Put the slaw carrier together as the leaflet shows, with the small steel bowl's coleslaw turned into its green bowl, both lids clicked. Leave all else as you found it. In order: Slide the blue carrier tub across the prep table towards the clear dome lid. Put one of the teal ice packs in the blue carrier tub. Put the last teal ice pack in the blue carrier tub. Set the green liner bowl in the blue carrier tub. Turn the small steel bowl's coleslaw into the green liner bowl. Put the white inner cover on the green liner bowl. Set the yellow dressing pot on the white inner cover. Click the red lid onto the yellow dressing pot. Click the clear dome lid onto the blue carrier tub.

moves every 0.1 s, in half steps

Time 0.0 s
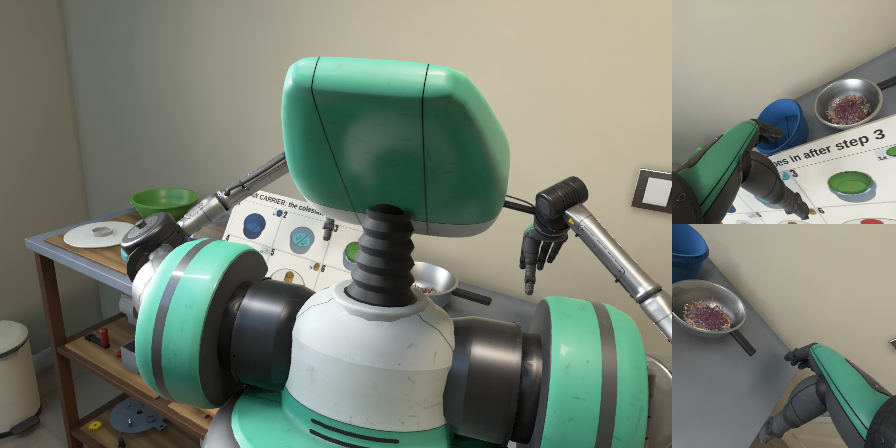C520 R599609478500600500528500596096t515488623i521606624m504606625r487607622l472604602e629601389 L504596506500600501472501404096t515512623i521394624m504394625r487393622l472396602e429589450

hold
E510500
E536501
E568501
E593502
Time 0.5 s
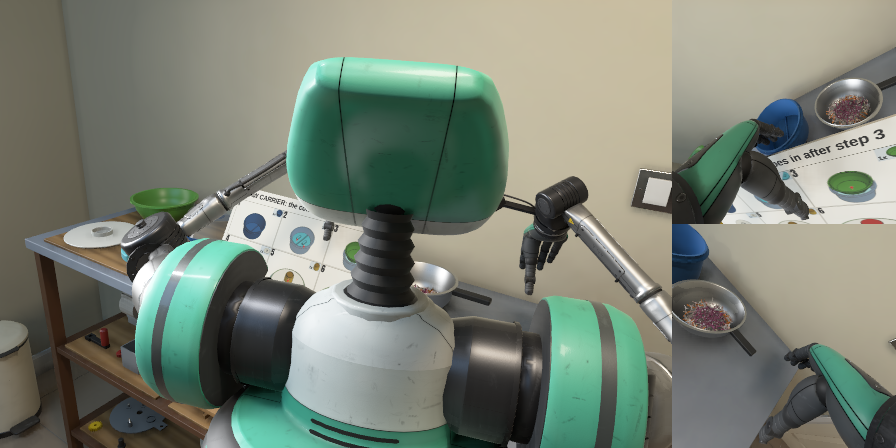C520 R599609478500600500528500596096t515488623i521606624m504606625r487607622l472604602e629601389 L504596506500600501472501404096t515512623i521394624m504394625r487393622l472396602e429589450

E599502
E582501
E551501
hold
hold
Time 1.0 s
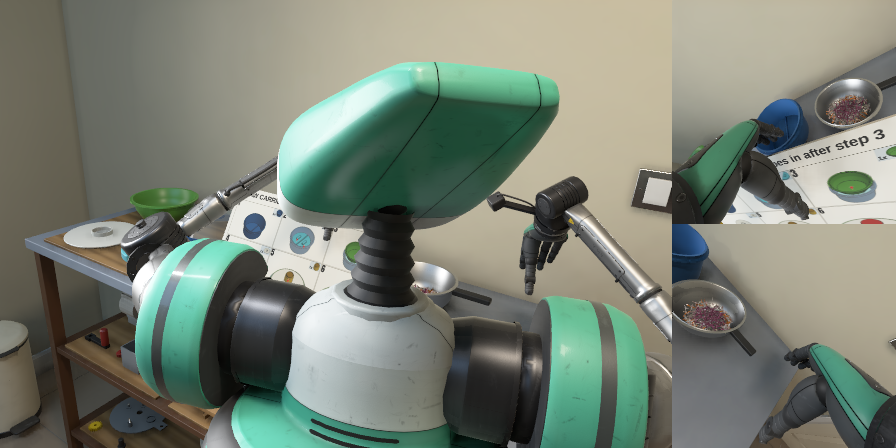C520 R599609478500600500528500596096t515488623i521606624m504606625r487607622l472604602e629601389 L504596506500600501472501404096t515512623i521394624m504394625r487393622l472396602e429589450

hold
hold
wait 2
L500476500t500497501i500503501m500504500r500504500l500503502
L500452500t500491501i500509501m500509500r500510500l500507504
L500438498t500488501i500511501m500512500r500512500l500509505
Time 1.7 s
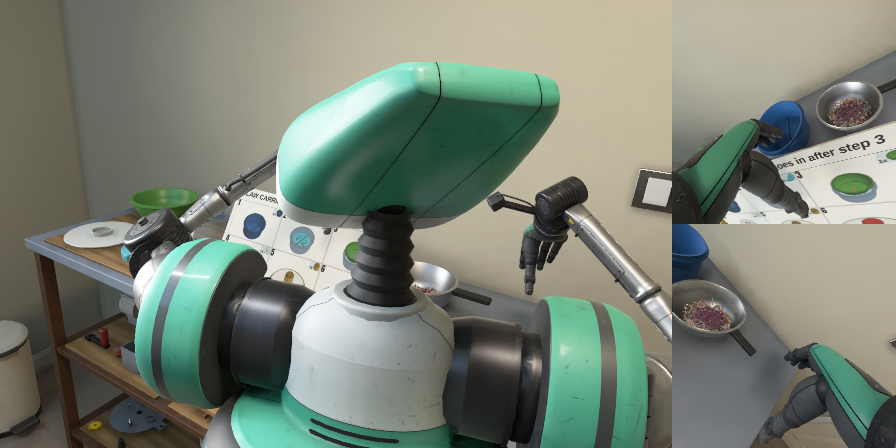C520 R599609478500600500528500596096t515488623i521606624m504606625r487607622l472604602e629601389 L504591506500600501472501404095t515509624i521398625m504398625r488398622l472399604e431587451

L500436498500502500500t500488500i500512500m500512500r500512500l501509504
L504440499500508500500t500489500i500511500m500512500r500512500l501510504
L507448498500514500500t500496500i500502500m500501500r500506500l500505502
L511458496500522500500t501480499i500510500m500506499r500506500l500506501
L514466495500530500500t500496500i500503500m500504500l500503500
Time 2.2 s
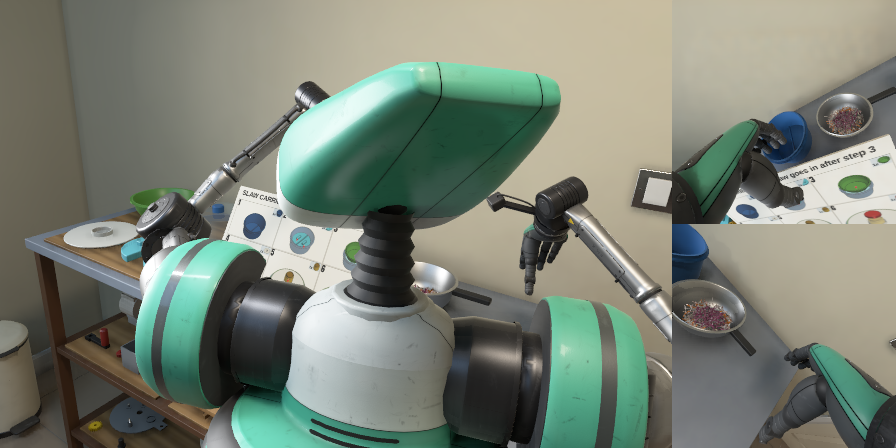C520 R599609478500600500528500596096t515488623i521606624m504606625r487607622l472604602e629601389 L505576505500600500462501407066t515492625i521412626m504410625r488413622l472411609e436580453

L517472496500536500500t500488500i500506500m500505500l500502500
L517474496500536498500t499506500i500499500
L515476495500534498500m500501500l500502500
L514480495500528500500i500499500l499497499
L507488498500516500500l499496498
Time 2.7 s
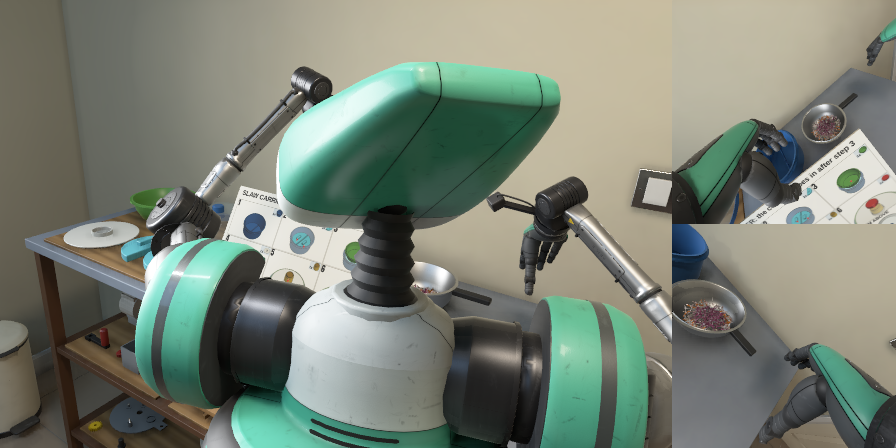C520 R599609478500600500528500596096t515488623i521606624m504606625r487607622l472604602e629601389 L510570504501600500436501423059t515490624i521416626m504415625r488415622l474419611e440578454

hold
Ll499495498
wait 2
R498498500
R494500499501498504500
R487504501502496509500
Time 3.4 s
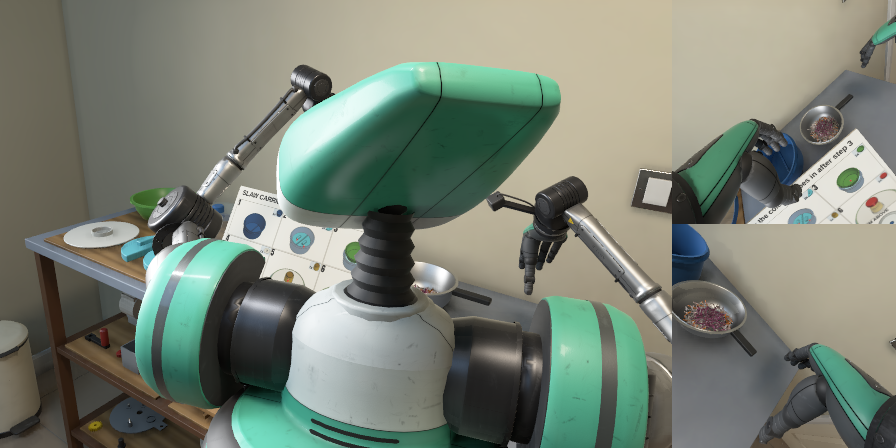C520 R599609478499600500527500596096t515488623i521606624m504606625r487607622l472604602e629601389 L510569504501600500434501425060t515491624i521416626m504416625r488415622l474417611e440578454

R481506502503496515500e504502493
R473506502502494519500e504502491
R467504500503494523500e504504491 L500498498
R461504501505494530500e505506487
R455502499504492536500e506508485
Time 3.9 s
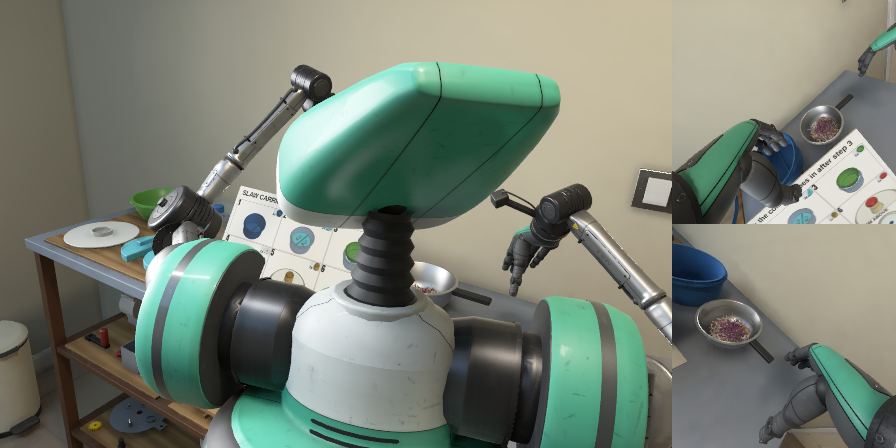C520 R590610479480598502522503597096t515488623i521606624m504606625r487607622l472604602e630602386 L510569504501600500434501425060t515491624i521416626m504416625r488415622l474417611e440578454

R451496497505492540500e506508483
R448492496505494547500e507508481
R444484493504496552500e507510479
R443472490503496558500e508508477
R445462491501498564500e508508475
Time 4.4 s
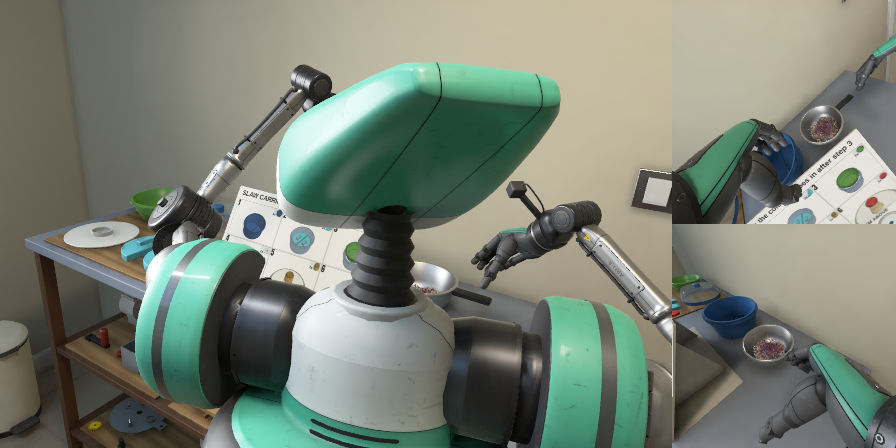C520 R574607477440580503515507599096t515488623i521606624m504606625r487607622l472604602e632604381 L510569504501600500434501425060t515491624i521416626m504416625r488415622l474417611e440578454

R451452490500502570500e508508473
R461442491498506576500e507512471 L500500500
R473428492495508581500e507508469
R491420496492512584500e507506469
R510414502489516588500e508506467
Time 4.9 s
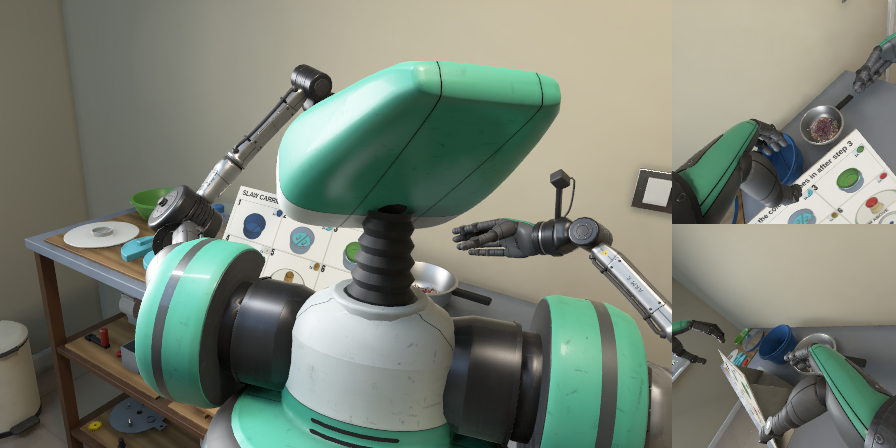C520 R564587475403522507511520597096t515488623i521606624m504606625r487607622l472604602e634606374 L510569504501600500434501425060t515491624i521416626m504416625r488415622l474417611e440578454

R533414508486518593500e508506467
R556420514481522596500e508504465
R582432520477526597500e508502465
R603446525474530599500e506500465 Le494494499
R623468529469532602500e506498465
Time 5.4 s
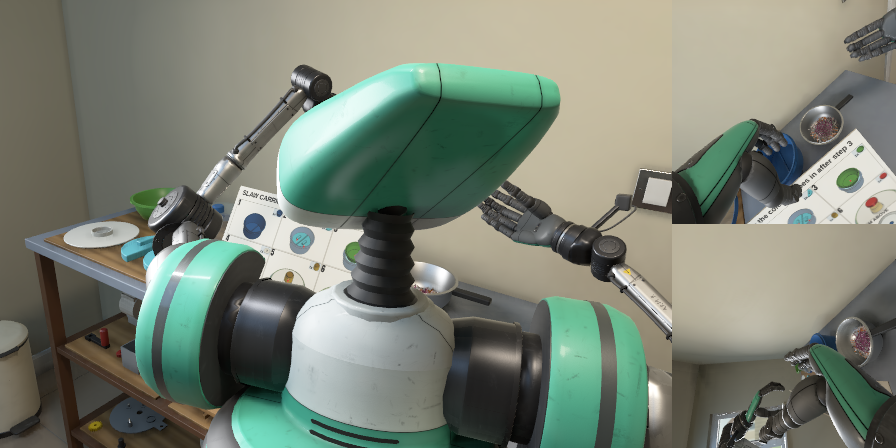C520 R582565481423444532504545589096t515488623i521606624m504606625r487607622l472604602e636606365 L510569504501600500434501425060t515491624i521416626m504416625r488415622l474417611e440578454

R639496529465536603500
R650530528461540602500
R646550518460540597500e506492468
R628540508465534594500e505490479
R605528500469526593500e505488489
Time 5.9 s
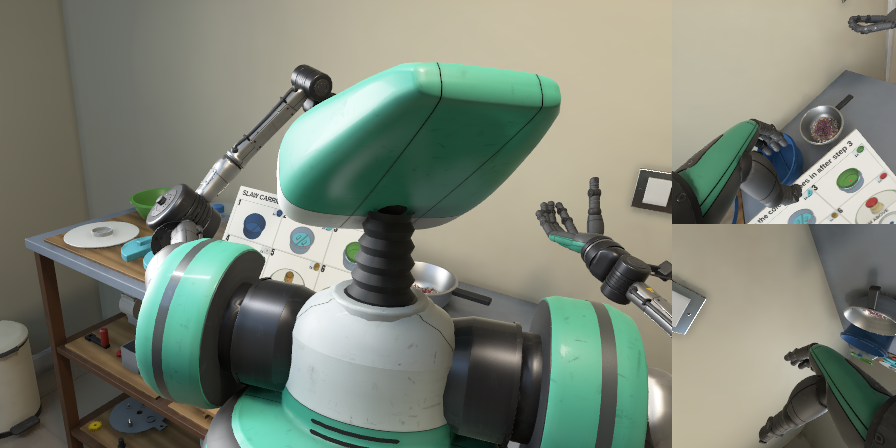C520 R622571488506427568479566572096t515488623i521606624m504606625r487607622l472604602e637605356 L510569504501600500434501425060t515491624i521416626m504416625r488415622l474417611e439577454

R587530496472524592500e503488495
R570540490471522588500e503488495
R551554483469520587500e503488495
R539564476465518586500e503488495
R535574467462522590500e503490495
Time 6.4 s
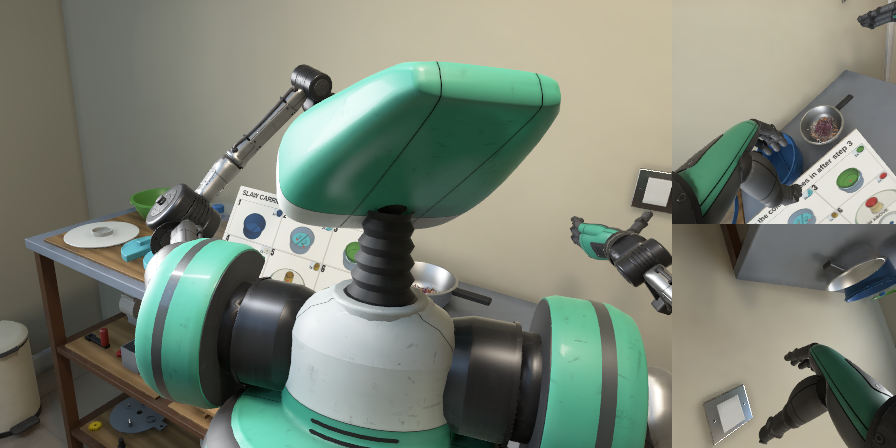C520 R642585485562479576442553562096t515488623i521606624m504606625r487607622l472604602e638601355 L510569504501600500434501425060t515491624i521416626m504416625r488415622l474417611e439577454

R535586457458528597500e503494497
R526590444455532600500e501496496
R508580434453534600500e501498496
R489564427452532596500e500498498
R469548423452526589500e500500498
